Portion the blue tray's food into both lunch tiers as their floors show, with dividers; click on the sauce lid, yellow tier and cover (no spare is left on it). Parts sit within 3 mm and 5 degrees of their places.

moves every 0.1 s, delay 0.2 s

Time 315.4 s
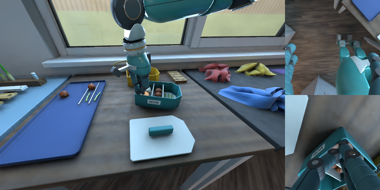C536 R501550325513599510440500580000t500517641i512519657m488519657e564478338 L425461219500600500570500572126t500575645i512426647m488426647e406424150 E454536

R503502500t500517485
R504502500t500517484
Rt500517485
R503502500t500518484
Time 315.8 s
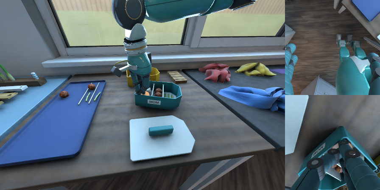C535 R500550328513599510439500580000t500517641i512519657m488519657e563478341 L424460222500600500569500572126t500575645i512426647m488426647e405424153 E454536

Rt500517485
Rt500518484
Rt500517485
Rt500518484
R501500500t500517485
R501498500t500518484
R500493500t500517485
R500488500t500518484
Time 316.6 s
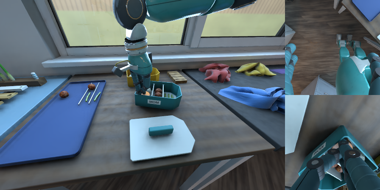C535 R501549328514599510439500580000t500517641i512519657m488519657e564478341 L424460222500600500569500572126t500575645i512426647m488426647e405424153 E454536

R500487500t500517485
R501488501t500518484
R511486507496500505500t500517485
R523484514493500510500t500518484
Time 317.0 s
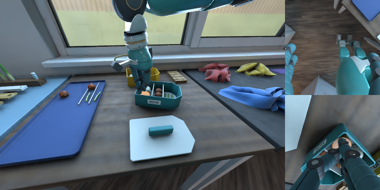C535 R501545328514599510440500580000t500517641i512519657m488519657e564476341 L424460222500600501569500572126t500575645i512426647m488426647e405424153 E454536

R527486516493501510500t500517485
R522491513494500508500t500518484
R511496508t500517485
R503499503499500501500t500518484
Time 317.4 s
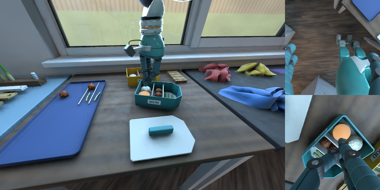C535 R508539333503600503440500580000t500517641i512519657m488519657e579467339 L425460222500600501569500572126t500575645i512426647m488426647e405424153 E454536

R500501501t500517485
Rt500518484
Rt500517485
Rt500518484
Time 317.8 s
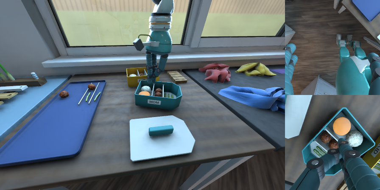C535 R511536327500600500440500580000t500517641i512519657m488519657e584462329 L423459215500600500570500572126t500575645i512426647m488426647e404422146 E454536

Rt500516486i500502500m500502500
Rt500489502i500523500m500523500
Rt500454510i500555492m500554492
Rt500419505i500570481m500569481
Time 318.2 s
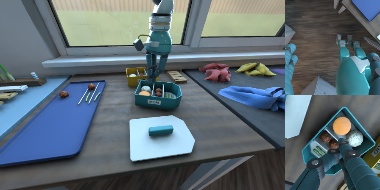C535 R511538335500600500440500580000t500517641i512519657m488520657e584464337 L424460222500600500569500572126t500575645i512426647m488426647e405424153 E454536

Rt500399487i500569471m500567471
Rt500416473
Rt500449473
Rt500478484m500513490
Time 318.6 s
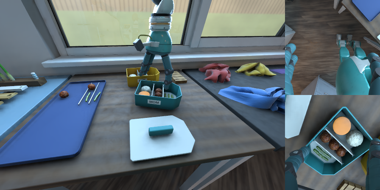C535 R511538335500600500440500580126t500431645i512585642m488585643e584464337 L424460222500600500569500572126t500575645i512426647m488426647e405424153 E454536

Rt500493494
R499499505500502500500t500504504i500496502m500497501
R496497515500505500500t500509508i500491506m500491506
R493496528500508500500i500492505m500490506
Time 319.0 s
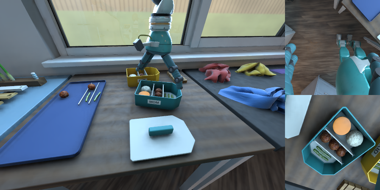C535 R511538335500600500440500580126t500400627i512599632m488600632e584464337 L424460222500600500569500572126t500575645i512426647m488426647e405424153 E454536

R490494541500511500500t500509508i500496501m500496502
R488492550500513499500t500510507i500495501m500496500
R487491553500515499500t500511508i500491504m500492503
R486492554501515500500t500501500i500490504m500490503e475504507
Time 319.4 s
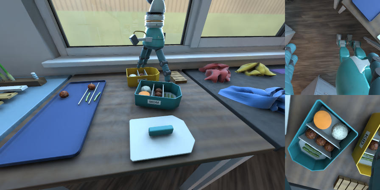C535 R508536349500600500451500587126t500410636i512587641m488586642e581465338 L424460222500600500569500572126t500575645i512426647m488426647e405424153 E454536

R487492555501515500500t500502501i500488505m500489504
R488498552501515499500t500504503i500497501m500498501
R489511543501513499500t500505503i500496501m500496501
R492521530502509500500t500504503i500503499m500503499
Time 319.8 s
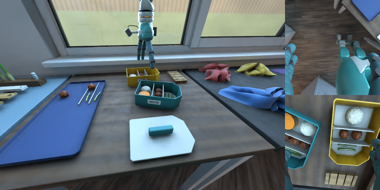C535 R502533372501600499473501596126t500416640i512575645m488575645e571467341 L424460222500600501569500572126t500575645i512426647m488426647e405424153 E454536

R497523515502505500500
R500519504
hold
R500502500
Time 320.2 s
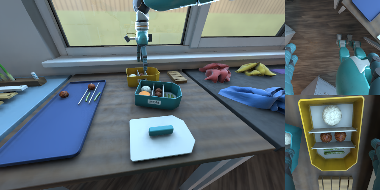C535 R500539375502600499484501599126t500420643i512577645m488577645e560471334 L423459215500600500570500572126t500575645i512426647m488426647e404422146 E454536

hold
hold
R495509499499500501500
R490517498
R492522498
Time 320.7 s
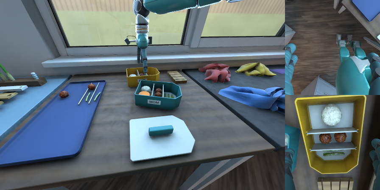C535 R500542383501600500484500599126t500421643i512578645m488578645e560474342 L424460222500600500569500572126t500575645i512426647m488426647e405424153 E454536

R497521500
R500517500
R499513500
R500507500
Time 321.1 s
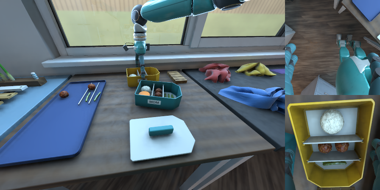C535 R497549375501600499484501599126t500421643i512578645m488578645e557477334 L423459215500600500570500572126t500575645i512426647m488426647e404422146 E454536

hold
hold
R500500500
Rt500507502i500495502m500494502
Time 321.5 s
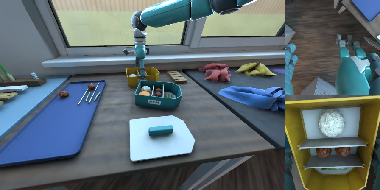C535 R497554382501600499484501599126t500421643i512578645m488578645e556480341 L424460222500600500569500572126t500575645i512426647m488426647e405424153 E454536

Rt500514502i500487502m500487502
hold
Rt500506500i500494500m500497500
Rt500505503i500498502m500497502
Rt500514506i500491504m500490504
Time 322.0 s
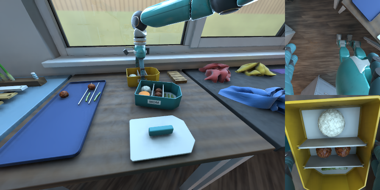C535 R497554382501600499484501599122t500430645i512569646m488569646e556480341 L424460222500600500569500572126t500575645i512426647m488426647e405424153 E454536

Rt500522506i500484505m500483505
Rt500521505
R500500500t500522504i500483504m500482504
R500498500
